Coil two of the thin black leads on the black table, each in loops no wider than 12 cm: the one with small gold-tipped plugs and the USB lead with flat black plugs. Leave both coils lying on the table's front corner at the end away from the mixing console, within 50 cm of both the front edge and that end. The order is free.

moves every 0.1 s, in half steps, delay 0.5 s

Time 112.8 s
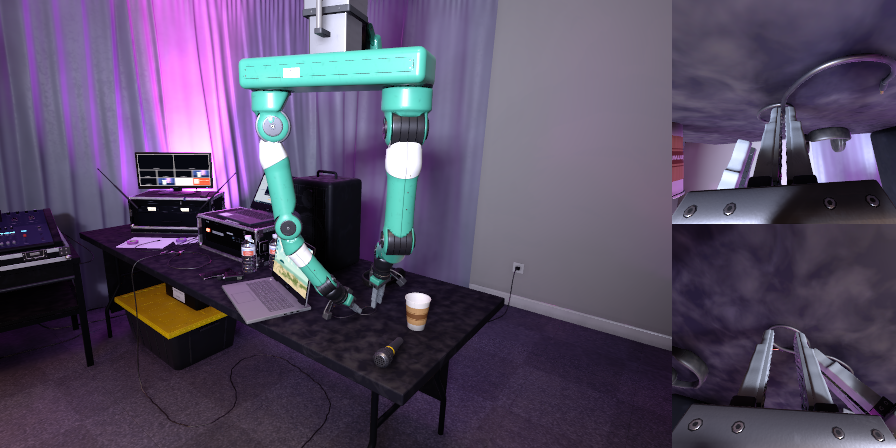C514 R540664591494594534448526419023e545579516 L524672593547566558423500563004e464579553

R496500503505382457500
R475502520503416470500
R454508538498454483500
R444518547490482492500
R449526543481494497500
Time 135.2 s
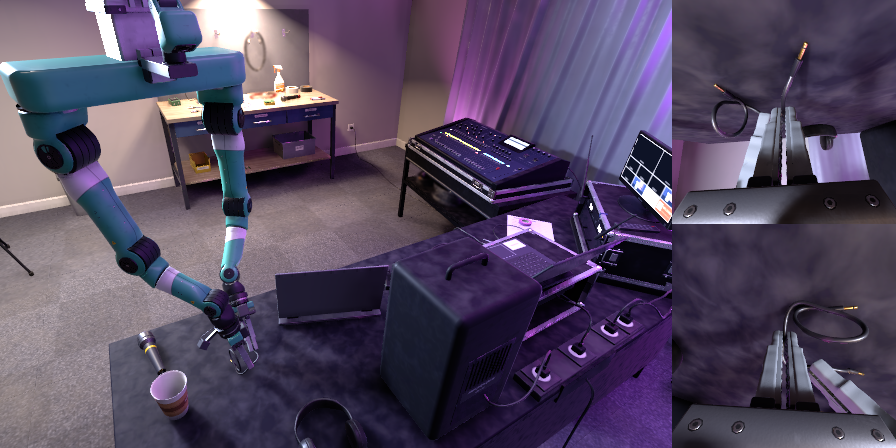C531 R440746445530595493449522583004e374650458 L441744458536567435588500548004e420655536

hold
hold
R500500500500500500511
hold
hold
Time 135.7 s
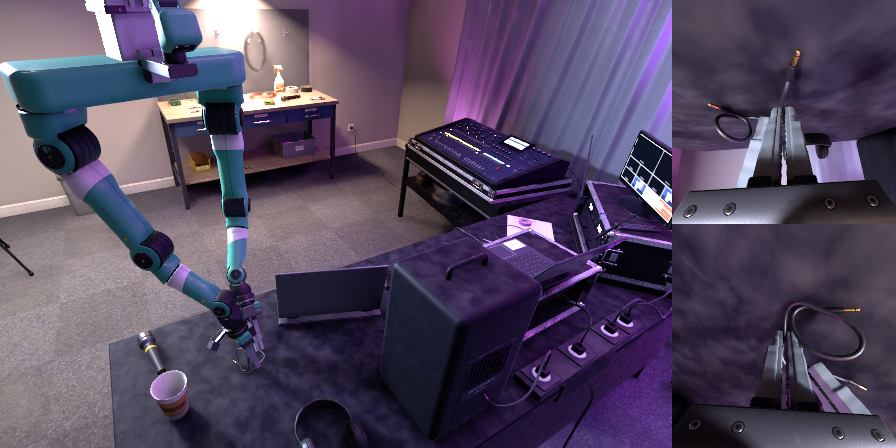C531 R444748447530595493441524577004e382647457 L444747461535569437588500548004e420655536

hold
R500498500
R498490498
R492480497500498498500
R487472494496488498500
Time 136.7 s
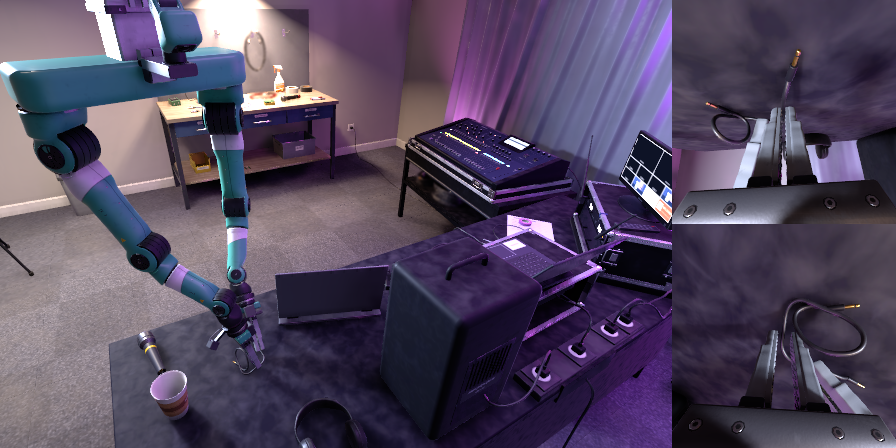C531 R443746447530595493440525576015e379648458 L444747461535569437588500548004e420655536

R483480492484466496500
R485482492484466496500
R489486495488476497500
hold
hold
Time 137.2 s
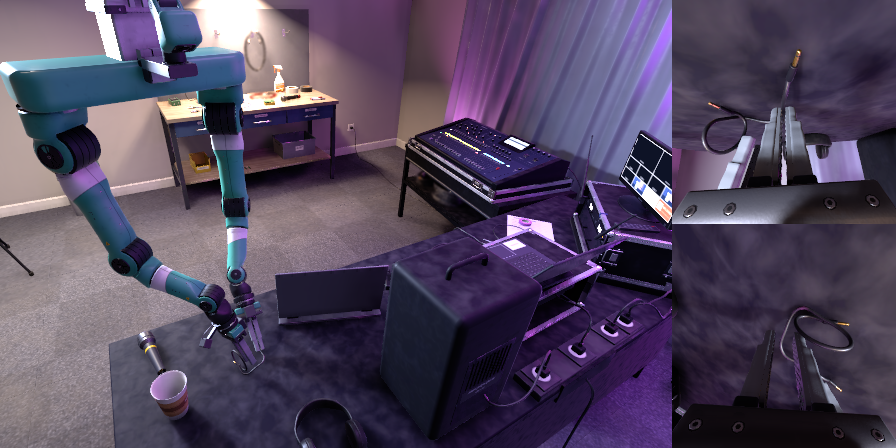C531 R439740445536593492425534557024e364653459 L444747461535569437588500548004e420655536

hold
hold
hold
R500490500494488497492
R498478502488474497476
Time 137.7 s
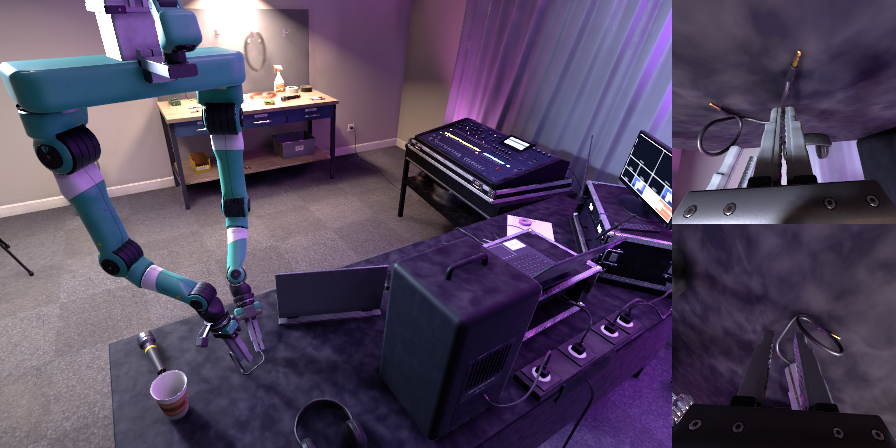C531 R437737443540591491418540542024e359654460 L444747461535569437588500548004e420655536

R486470502483466494500
R471470502481464494500
R455478502480462496500
R446486499480462499500
R446496495481462504500
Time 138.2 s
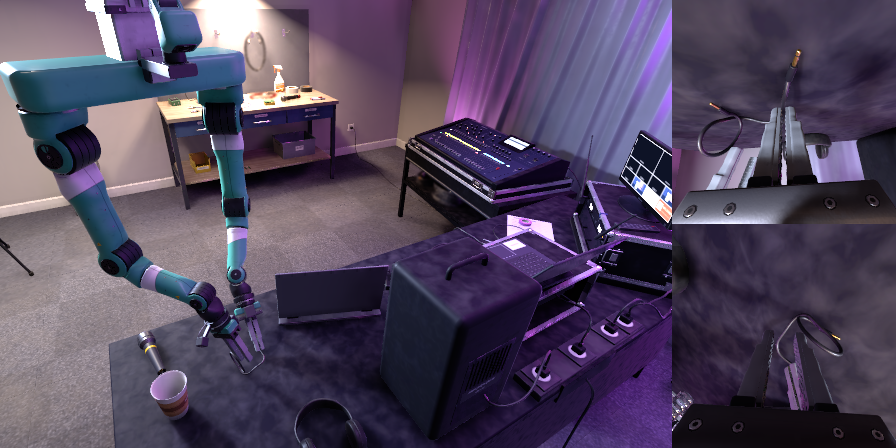C531 R437736444541591491417542536023e357654460 L444747461535569437588500548004e420655536

R455504492483464506500
R470506494487476506500
hold
hold
hold
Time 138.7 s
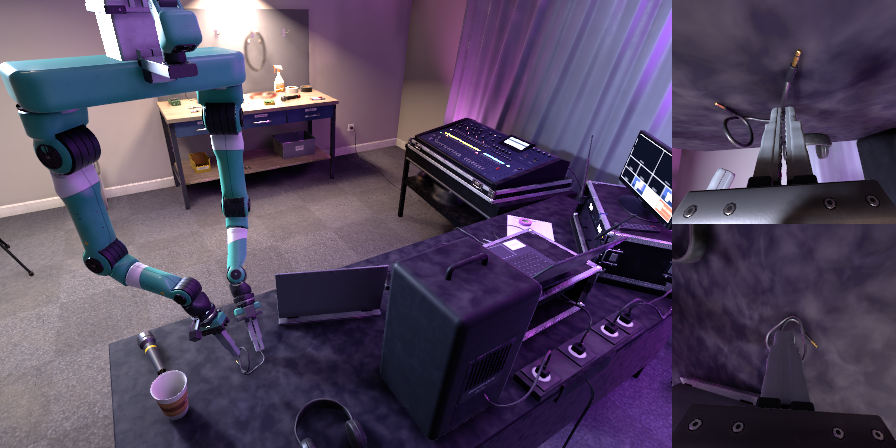C531 R429731444546588490412546510000e347655462 L444747461535569437588500548004e419655536

R515504508494486503500
R530508516489476507500
R545514526487468510500
R551522531488468513500
R547530530490470515500
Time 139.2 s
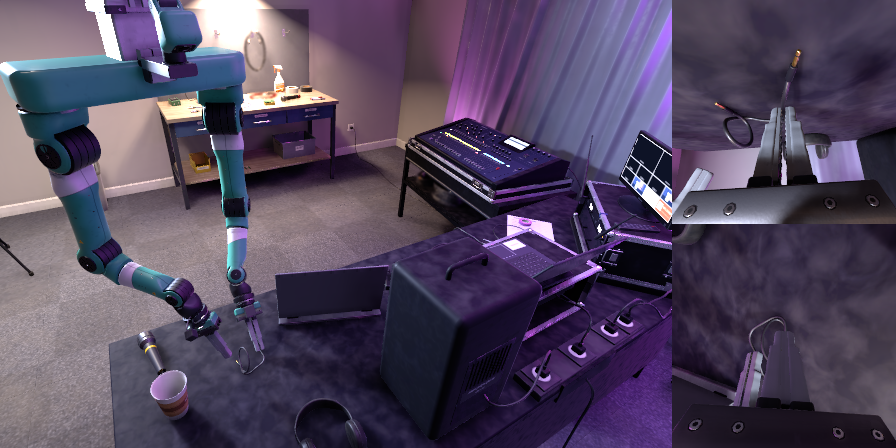C531 R424732443544589490410544495000e343655464 L444747461535569437588500548004e420655536

R541534525492474513500
R532532518495482511500 L500502500
R527530513499490508500 L500506498
R523528513501496506500 L500508498
R521528513501500506500 L500510498
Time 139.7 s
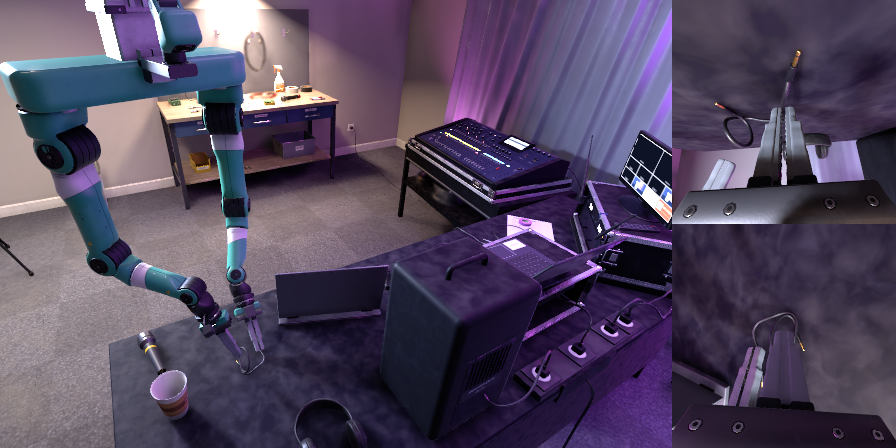C531 R431735447540591491410537476000e350655462 L444747461535569437588500548004e420655536

R519530510501500506500 L500508500
R515532508501500506500 L500508502
R511534505501500506500
R508532503501500506500 L500504500
R499522496501500506500 L495502493
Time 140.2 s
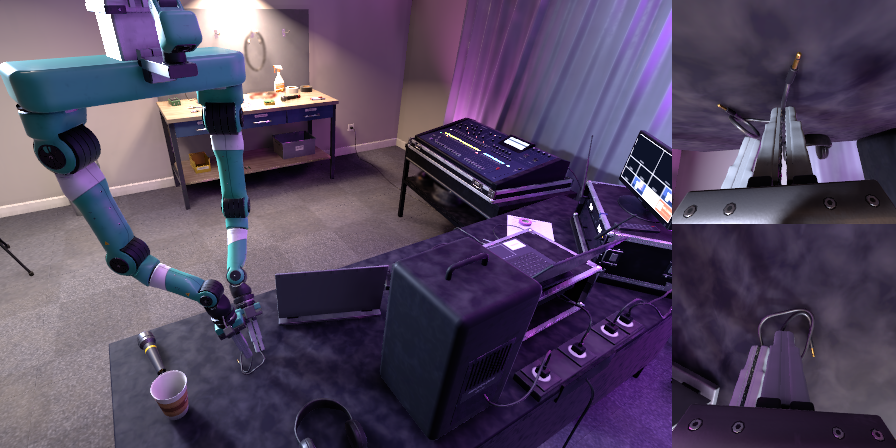C531 R438742451534594492411530466000e365653461 L444748460535569437588500548004e420655534

R490510487501500506500 L488500484
R475502471501496508500 L475500471
R465500459501492510500 L465500457
R456500448500488512500 L458500448
R454500446499486512500 L454500446
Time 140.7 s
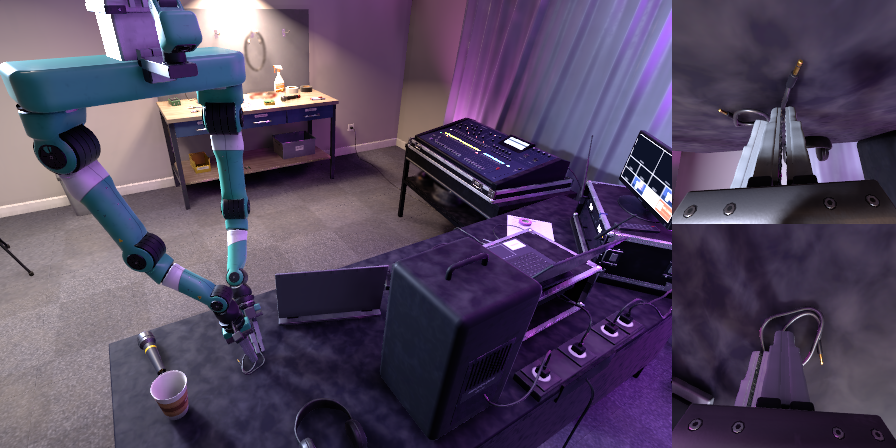C531 R441749452530595493410526466000e377649460 L444749460535569437588500548004e420655533

R461500455499486510500 L461500457
R472498468499486508500 L470500470
R486486482496486501500 L484500484
R493474491495486495500 L493500491
R500460500492490485500
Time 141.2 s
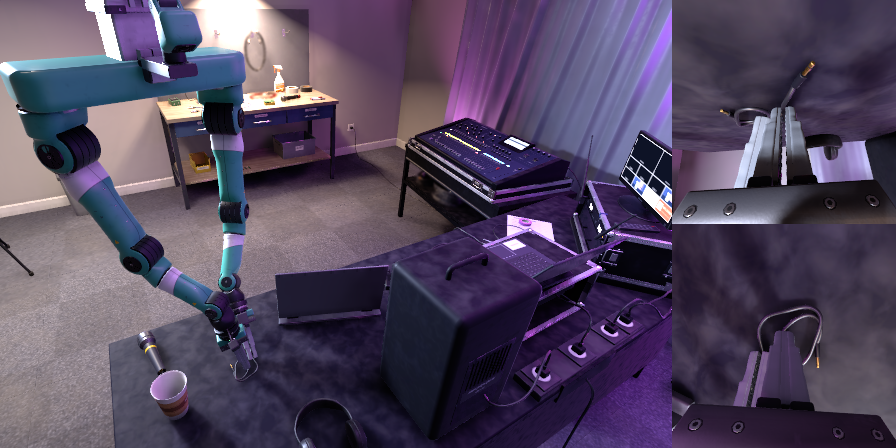C531 R435749445525597495410521462000e374650457 L439749453535569437588500548004e420655527

R506450503493494477500
R509452507493498475500
R513460510497500479500
R511474509498500488500
hold
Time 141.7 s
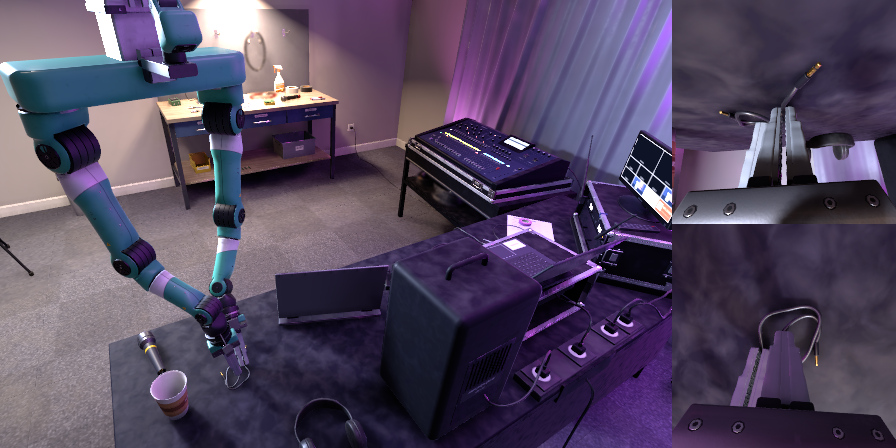C531 R430746439524597495414519452000e366652457 L434749448535569437588500548004e417654519

hold
hold
hold
R495486491499500492500
R486470480496500483500 L500496500500500498500
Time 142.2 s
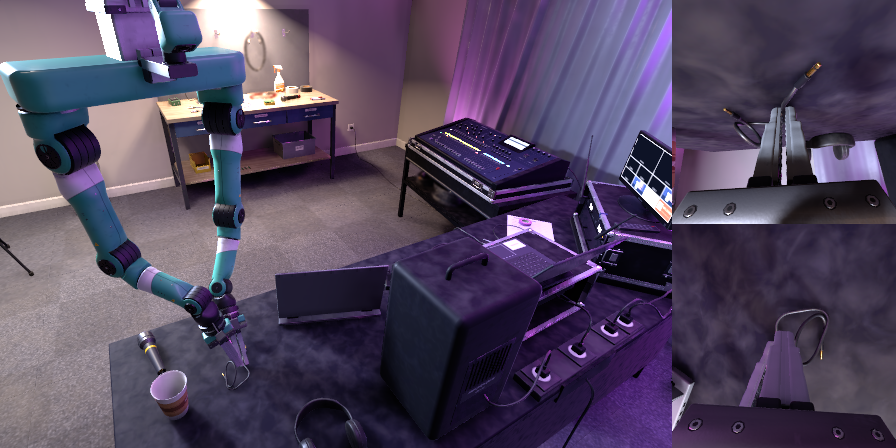C531 R432738441536593492418528450000e357654460 L434749448535569437588500548004e417654518

R474454466493500475500 L504482502501500488500
R465448457494500471500 L509464505503500476500
R461450455493500473500 L521444513506502465500
R461456455493500477500 L532430520511502457500
R468470466494500483500 L543424528514502453500
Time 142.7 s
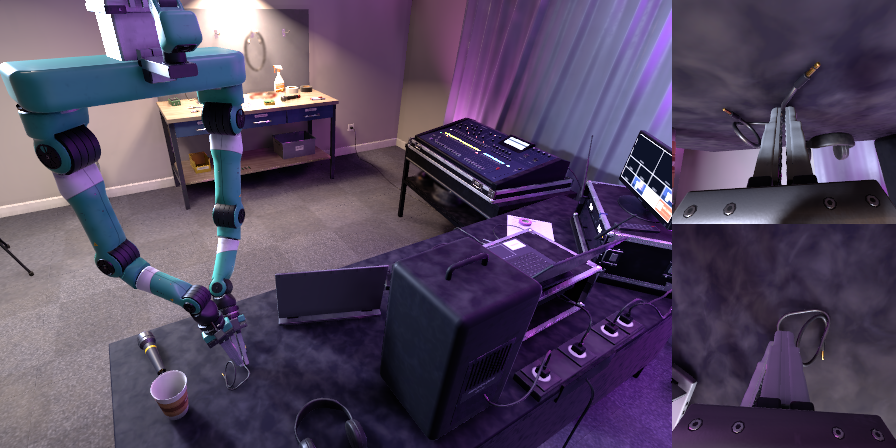C531 R432737440538592492418530450000e356654460 L434749448535569437588500548004e417654518

R478482479 L549426530514502451500
R487492490499500494500 L549440528514502453500
L543454524513502457500
L530472516512502465500
L519486510509500475500
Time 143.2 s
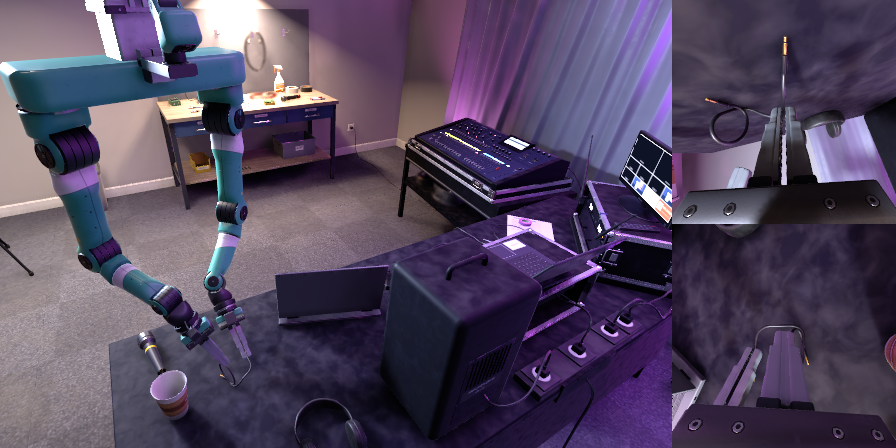C531 R425727432554583488425542449000e342655465 L437739450547564439586480547004e418655526

L509494505506500485500
L504498500
hold
hold
hold
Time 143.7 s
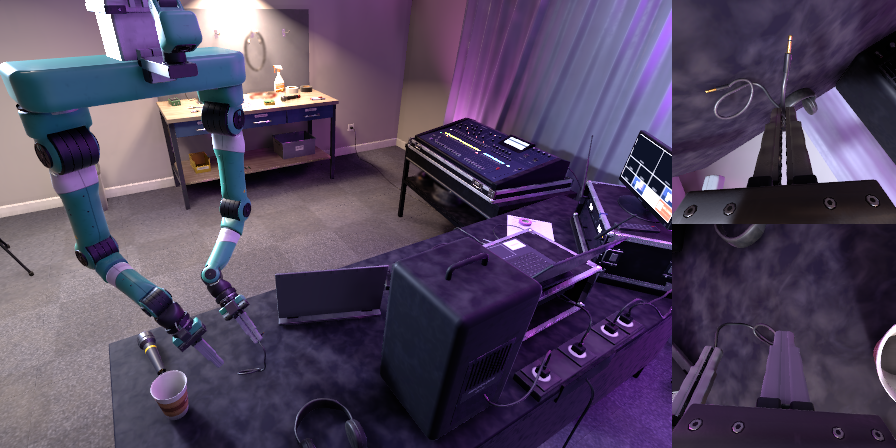C531 R423726430558581487427544448000e339654468 L446729455565552445576450541004e420655531

hold
L498508498502498500500
L493518493504498502500
L480526481503496504500
L466530469505496509500
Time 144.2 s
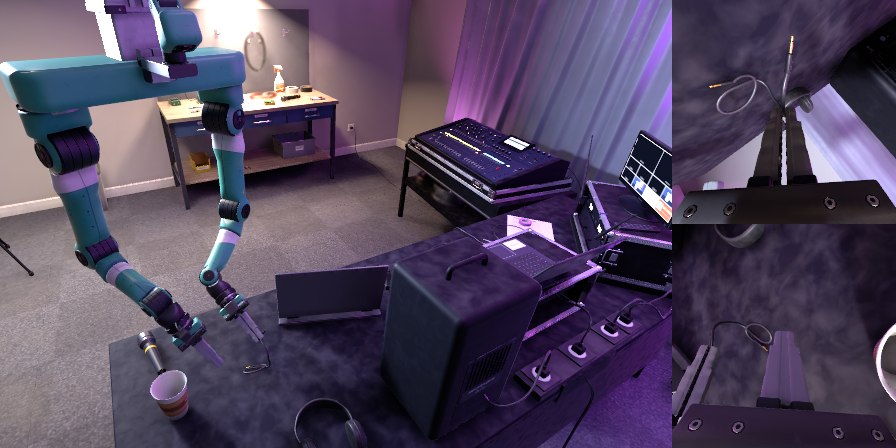C531 R423726430557581487427544448000e339654468 L447729455566551445574447541004e419655530

L454534462502494516500
L451538458499494526500
L451542460496494532500
L456544464496494536500
L461544475496496536500
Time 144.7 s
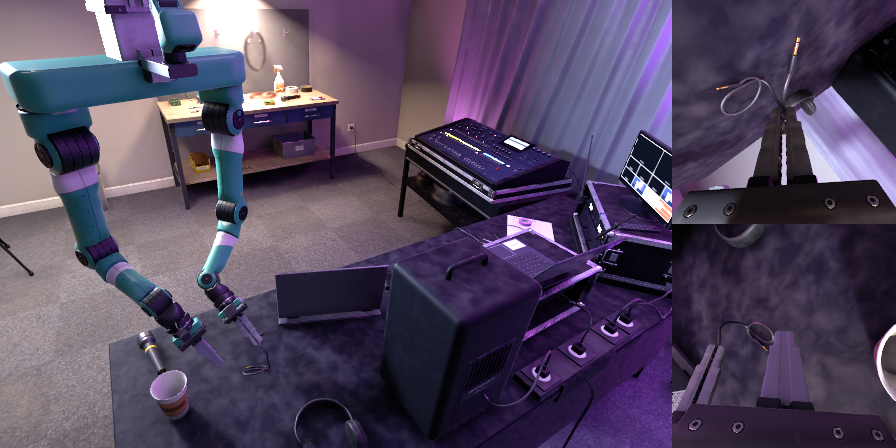C531 R423726430557581487427544448000e339654468 L444732453566553447575448541004e417654523

L470542484496496534500
L479536491497498528500
L486528496498498520500
hold
L496508500501500506500
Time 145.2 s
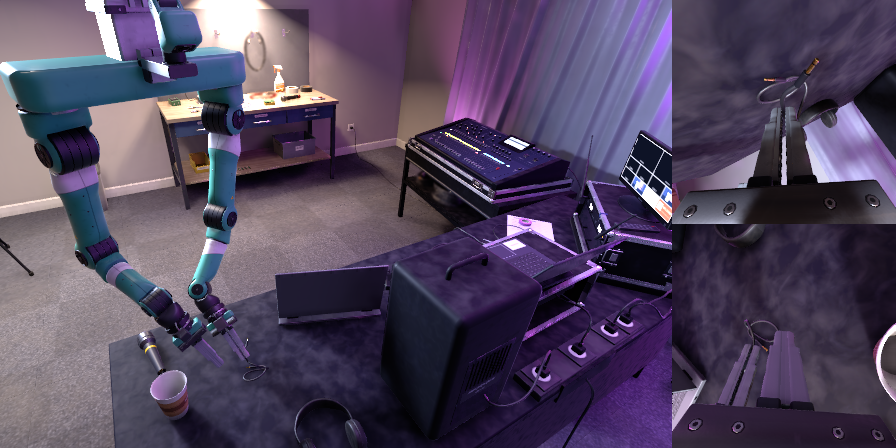C531 R423726430557581487427544448000e339654468 L434740445556565449582465545004e412652511

hold
hold
L500500502500500500500
hold
hold
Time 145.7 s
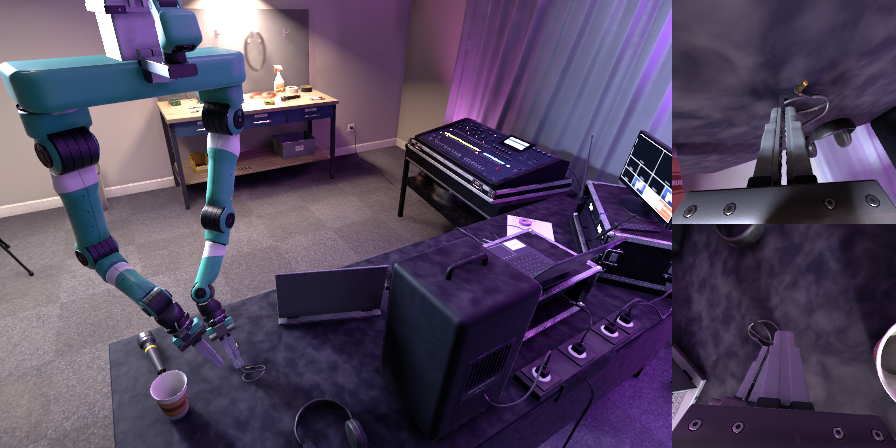C531 R423726430557581487427544448000e339654468 L432745444548571448585477547004e412651508

hold
hold
L498506504496500503500
L495512509491500509500
L492514513488500513500
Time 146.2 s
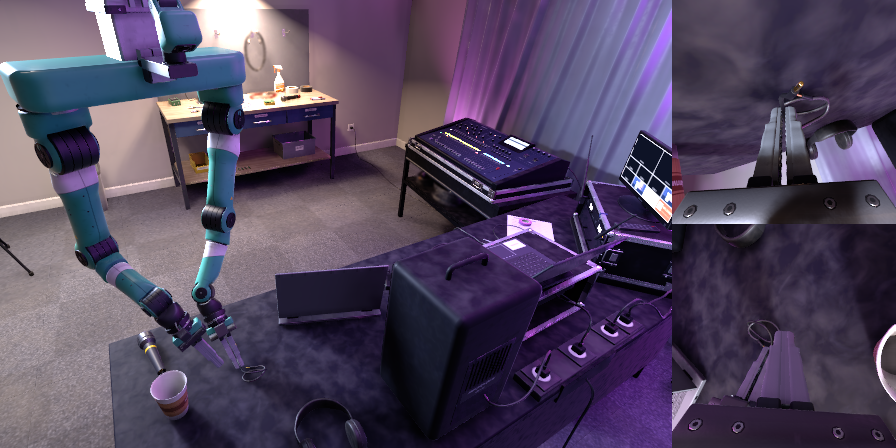C531 R423726430557581487427544448000e339654468 L431746444547571448585478547004e412651509

L492514513490500515513
hold
hold
hold
hold
L500490502496500503500
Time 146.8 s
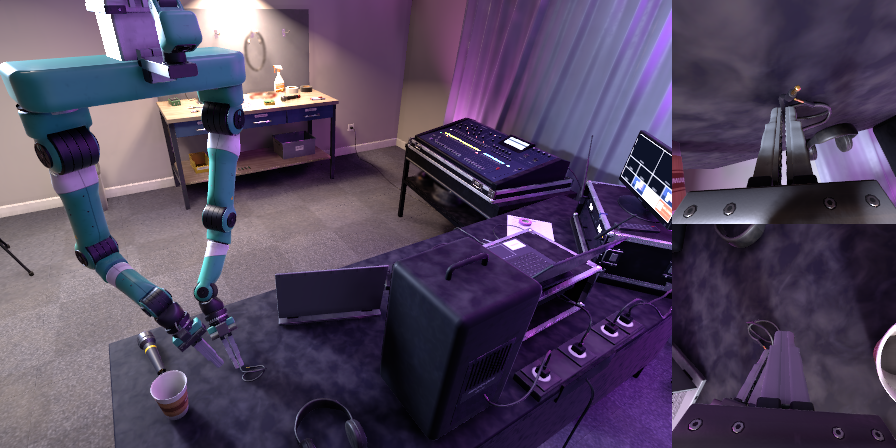C531 R423726430557581487427544448000e339654468 L430748446543571445586485548004e413652511

L500476504491502505507
L497462512487502508500
L494454515485502508500
L492456515485500508500
L494464513487500508500
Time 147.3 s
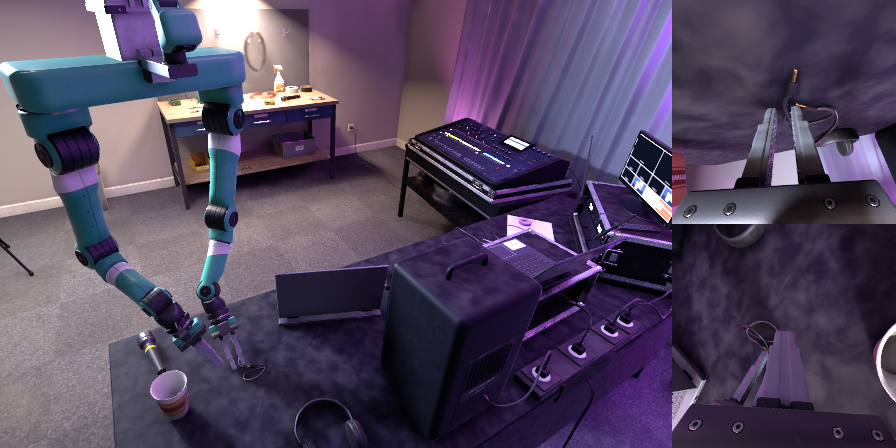C531 R423726430557581487427544448000e339654468 L430748446541571443587488548017e414652513

L497478508
L498490504494500503500
hold
hold
hold
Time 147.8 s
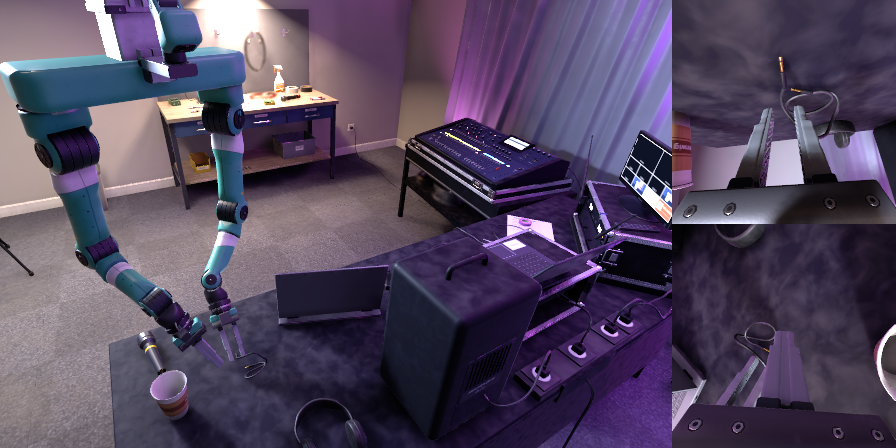C531 R423726430557581488427544448000e339654468 L429741448537568437587497548024e418655527

hold
hold
hold
L497500508
L490498519496500498500
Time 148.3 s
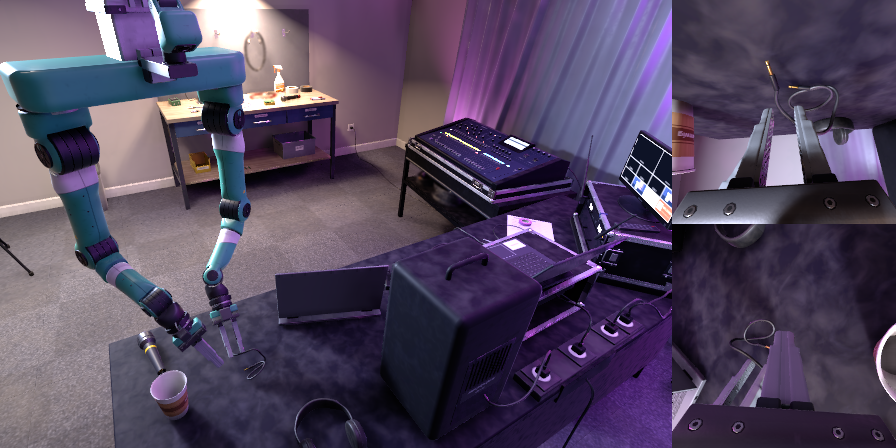C531 R423726430557581487427544448000e339654468 L429739449536567435587500548024e420655531

L483494536493500495500
L478488550489500493500
L480482560485500490500
L484478563481500490500
L489480557481500492500
L495482544485500494500
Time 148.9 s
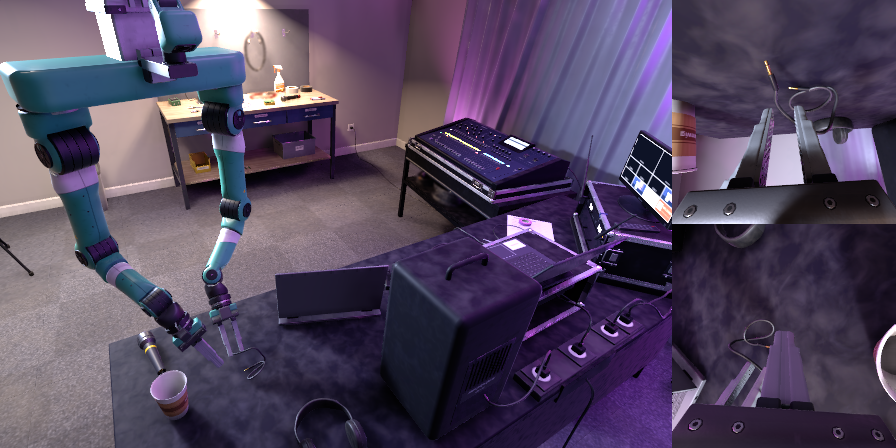C531 R423726430557581487427544448000e339654468 L428738451536566434587500548024e420655532

L499488526
L500494512496500498500
hold
L500500500
hold
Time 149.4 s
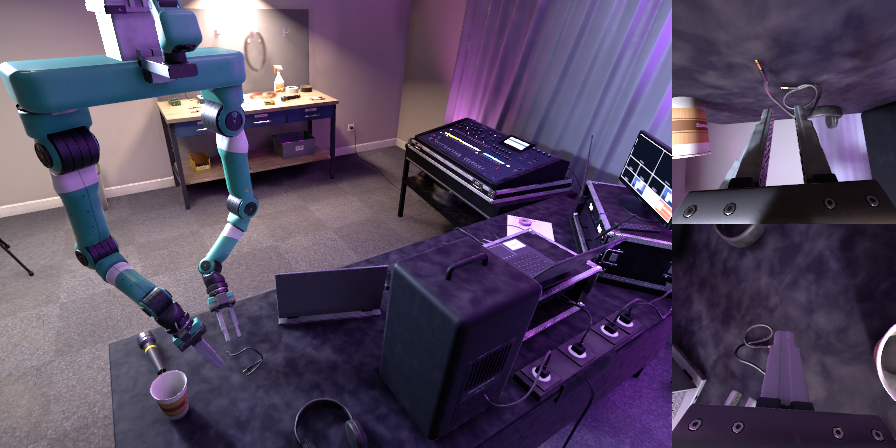C531 R423726430557581488427544448000e339654468 L424735463540556427587500548024e425655537

hold
hold
hold
hold
hold
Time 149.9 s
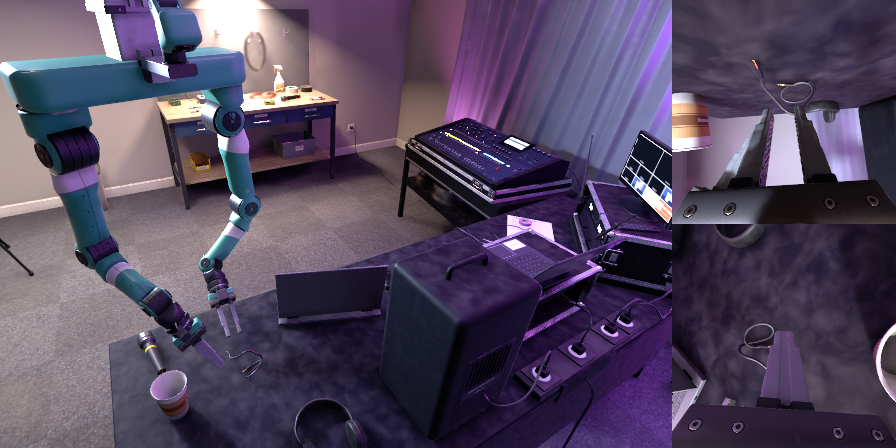C531 R423726430557581487427544448000e339654468 L424734465541553426587500548024e427654537

R500500500525536495522
R500500500552574488500
R500500500570600485500
R500500500577610481500
R500500500579612482500
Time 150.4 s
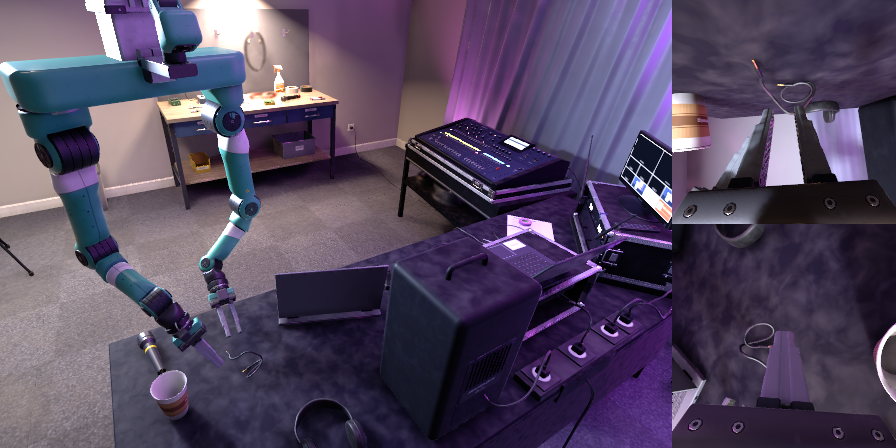C531 R423726430557581487427544448000e339654468 L424734465541553426587500548024e427654537

R500500500581614482500
R500500500581614482500
R500500500581614482500
R500500500581614482500
R500500500581614482500
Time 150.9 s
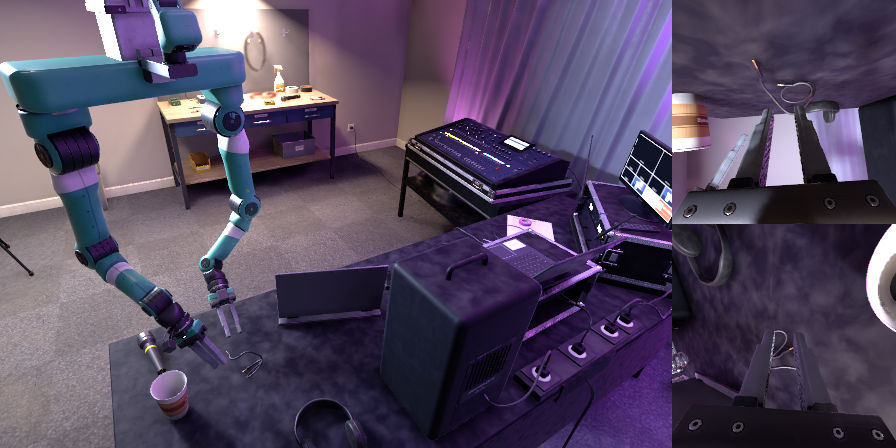C531 R423726430557581487420559513022e339654468 L424734465541553426587500548024e427654537

R500500500581614482500
R500500500581614482500
R500500500581614482500
R500500500581614482500
R500500500581614482500
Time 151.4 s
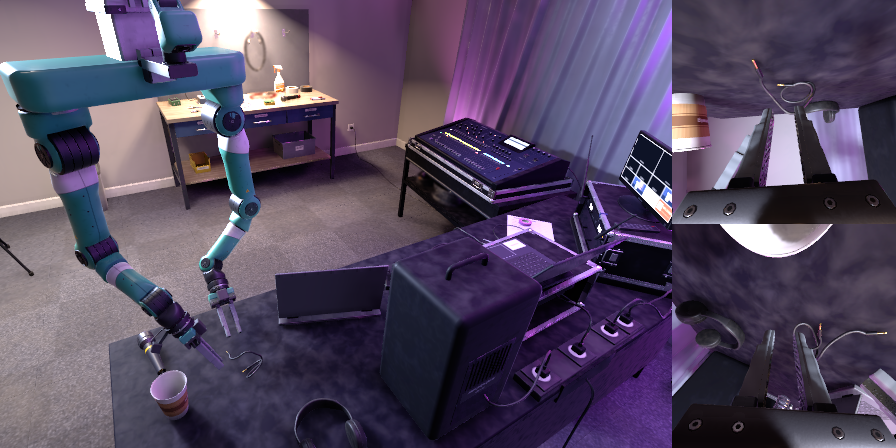C531 R423726430557581487473533590022e339654468 L424734465541553426587500548024e427654537

R500500500581614482500
R500500500581614482500
R500500500579614482500
R500500500579614482500
R500500500579614482500
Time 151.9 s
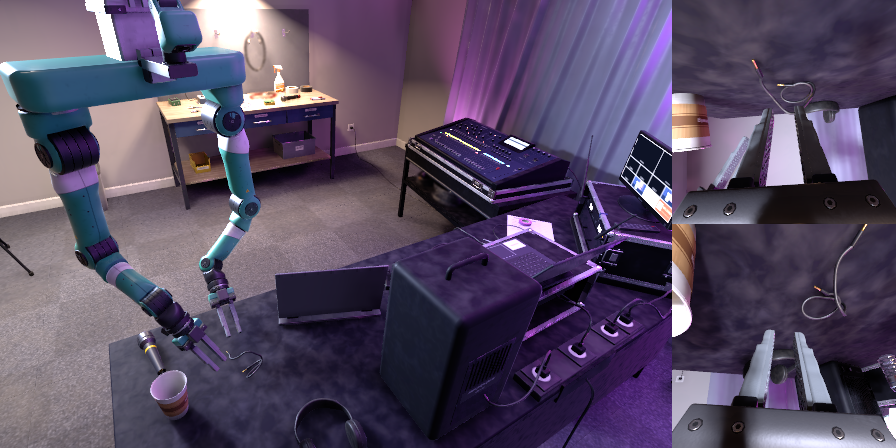C531 R423726430557581487558471577022e339654468 L424734465541553426587500548024e427654537

R500500500581614480500
R502502502577608481500
R505504511562582488500
R509506521545552494500
R512506532534530498500
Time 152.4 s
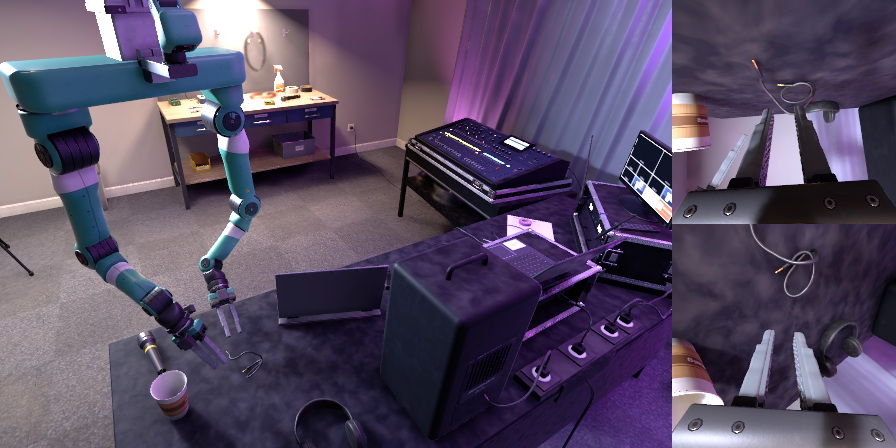C531 R423726430557581487582442498022e339654468 L424734465541553426587500548024e427654537

R515508538532522500500
R517510540532518500500
R519510543532518500500
R517510542532518502500
R517510542532518502500
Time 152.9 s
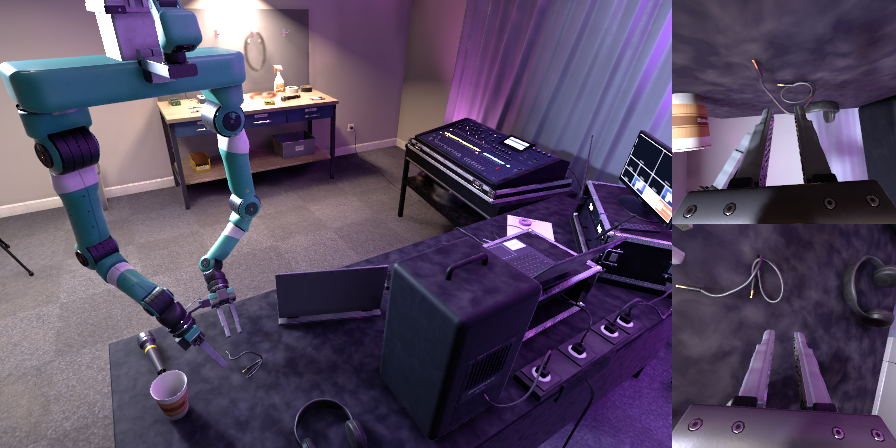C531 R423726432557582489553454429022e339654467 L424734465541553426587500548024e427654537

R519516541530516502500
R519522541530516500500
R517526538528516500500
R514524536526516499500
R509518525518510500500
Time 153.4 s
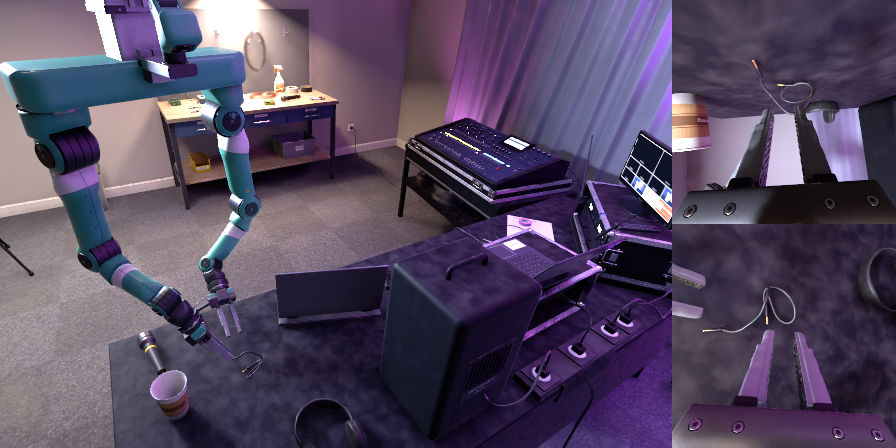C531 R427729441555583502541474413022e342655465 L424734465541553426587500548024e427654537

hold
hold
R500500500
hold
hold
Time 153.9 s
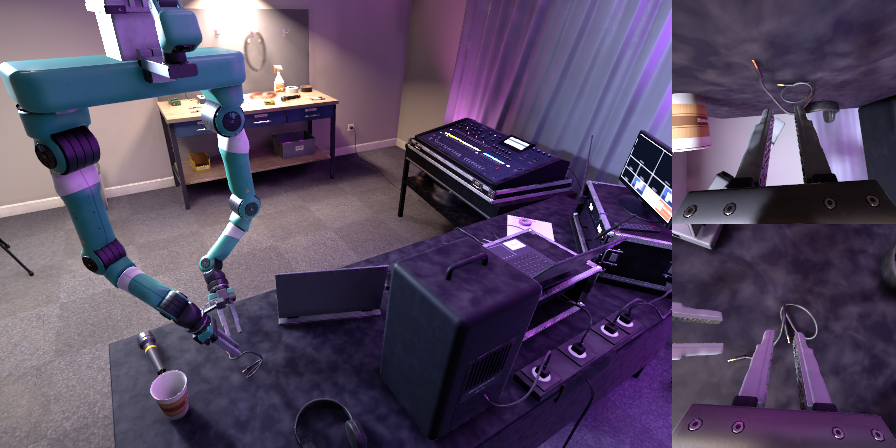C531 R430733449556582511532491406022e345655463 L424734465541553426587500548024e427654537

R506508501500500504500
R510516501499500508500
R516522502499498510500
R516524502501498510500
R514524504501498510500
R514520504501498510500
R512516503499498508500
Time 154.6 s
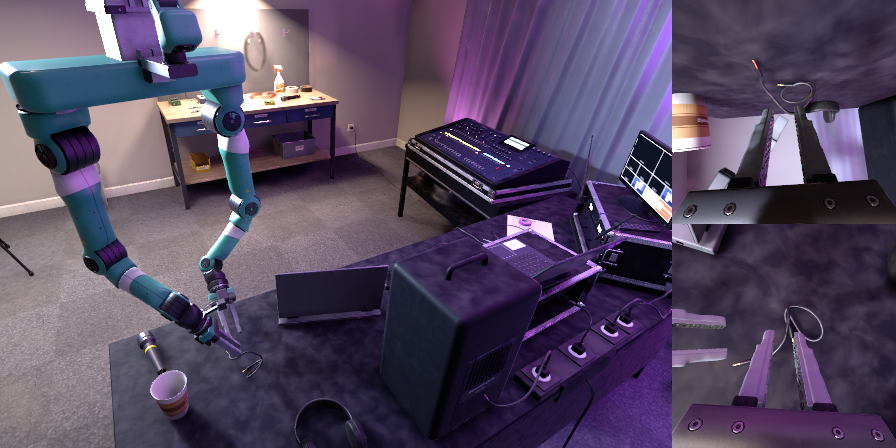C531 R431734450556582512531494405022e347655463 L424734465541553426587500548024e427654537

R508512501499498508500
R504508500
hold
hold
R500500500500500500478
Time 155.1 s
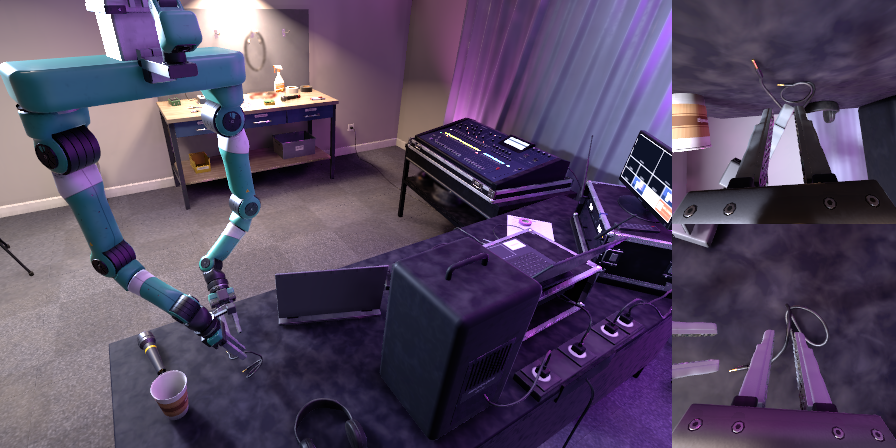C531 R434739450550586513532496405022e354655460 L424734465541553426587500548024e427654537

hold
hold
hold
hold
hold
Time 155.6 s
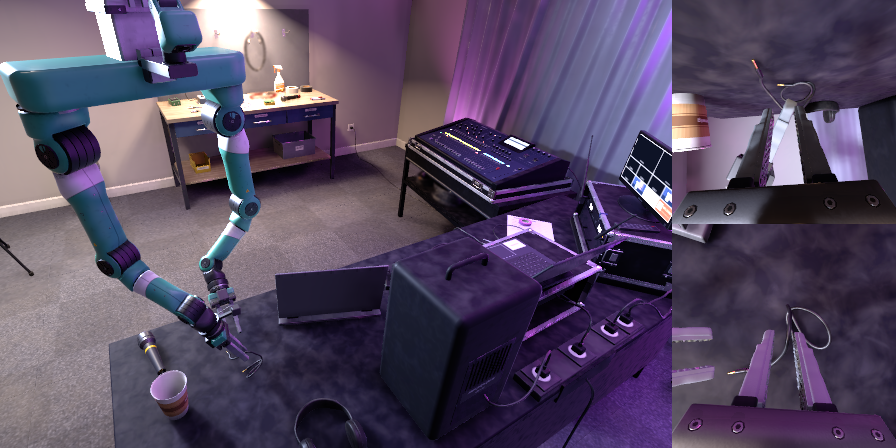C531 R435740450546588513533497406022e357654459 L424734465541553426587500548024e427654537

L500500500500500500494
R500496498496496500500 L500498496500502498500
R498490498492492497500 L503496492498504498500
R497480496486484496500 L504490484497508494500
R495472495481476494500 L505484478497514490500
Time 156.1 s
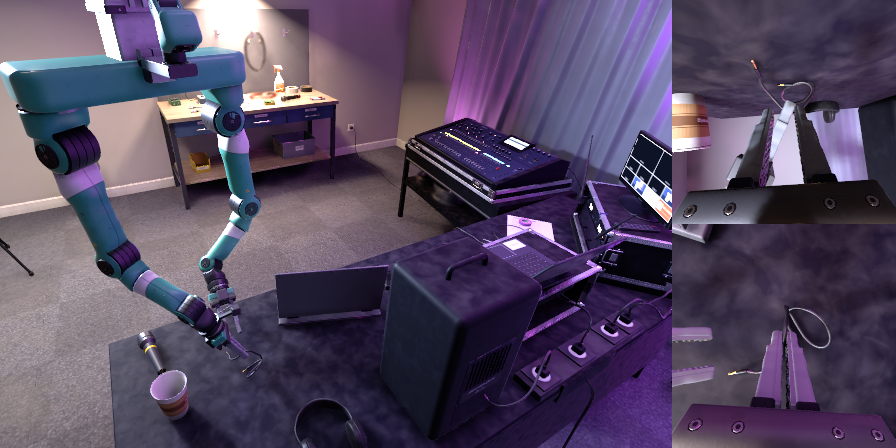C531 R435740450547588513533497406004e357654459 L424734465541553426587500548024e427654537

R493468493475472493500 L503478472496520483500
R491466493473470493500 L506474469497524479500
R489468493473468493500 L506474469495526475500
R489470491473468493500 L508474471497526473500
R487474490473468493500 L507476475498526471500
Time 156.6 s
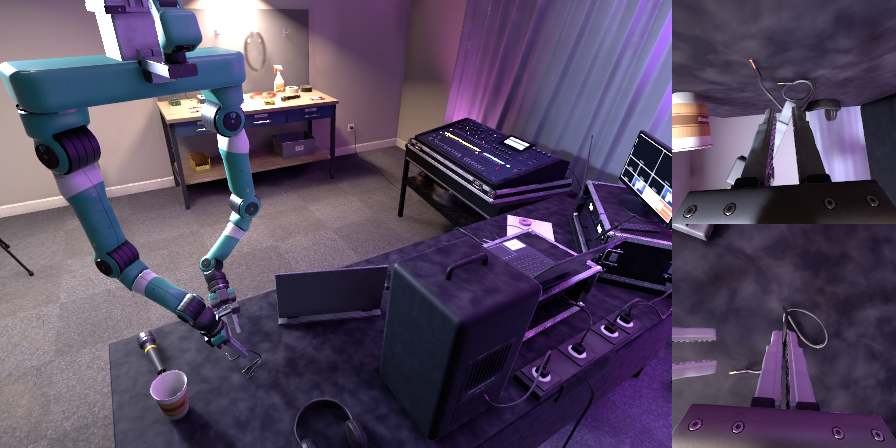C531 R435738450547587511538491408004e354655460 L424733464540552424589499546018e427654538

R485476490473468493500 L507478479500526472500
R483478490473468493500 L506480483500524470500
R483478488473468493500 L506484485502524470500
R485478488473468491500 L505488489504522470500
R485478488473468491500 L507490491506522470500
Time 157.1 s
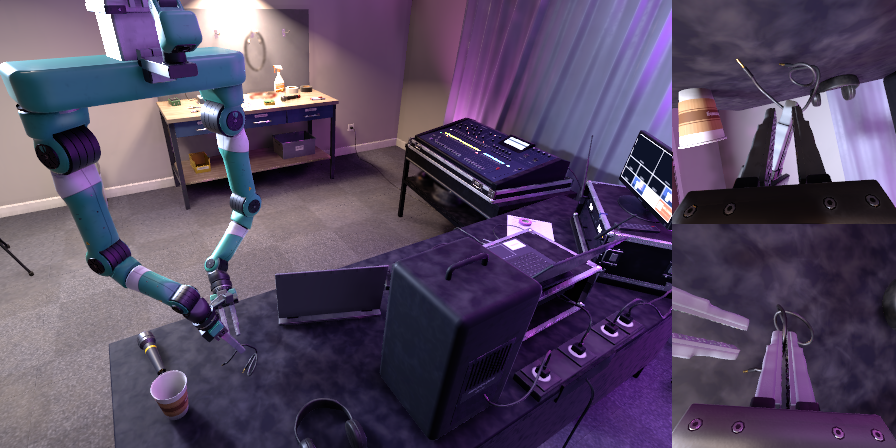C531 R433732448550586505556472422004e347655462 L426728457534544417594485530018e427654541

R485478490473468493500 L507492495506522470500
R485476490471468492500 L506496497506522469500
R485476490471468492500 L508498501508520469500
R485476490473468493500 L508500503508518471500
R485478490473468493500 L507502505509516475500
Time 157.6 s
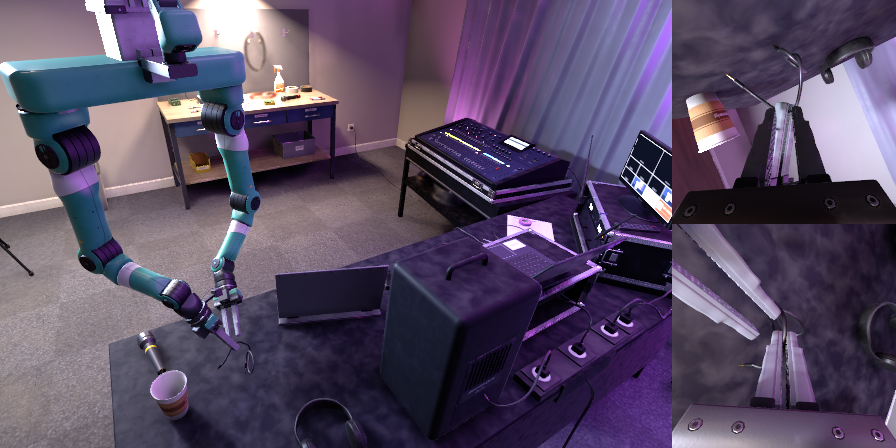C531 R429727446554584501570455445004e341655465 L427724454528539412593464513018e426654544

R485480490475470493500 L505504505507514479500
R487484492479476493500 L504504502506510485500
R493488495484484496500 L502502502503506488500
R496492498
R498496498496496500500 L502500500
